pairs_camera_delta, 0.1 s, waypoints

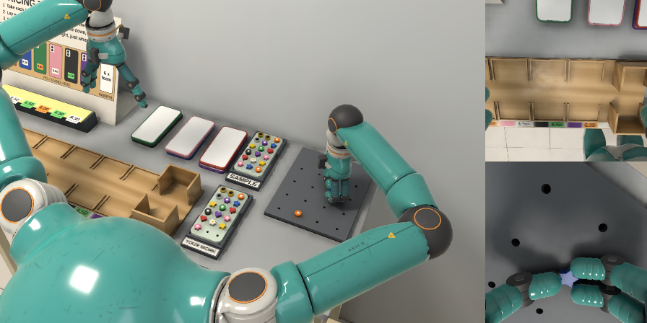R 216 76 1245, -1 69 73, 18 71 -68, 7, tips 0 -12 129, 12 12 131, -12 11 130. L -289 -155 1154, 0 72 69, 90 31 -32, 126, tips 0 75 145, 12 -74 147, -12 -74 147. Base. Camera 928, 0 -72 -69

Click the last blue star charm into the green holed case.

R: position x=-5 y=-14 z=-14 grip=-3 thumb thumb_x=+0 thumb_y=+2 thumb_z=-1 index index_x=+0 index_y=-2 index_z=-1 middle middle_x=+0 middle_y=-1 middle_z=+0 | L: position x=+0 y=+0 z=+1 | base forward=+1 left=+0 turn_left=+0.0
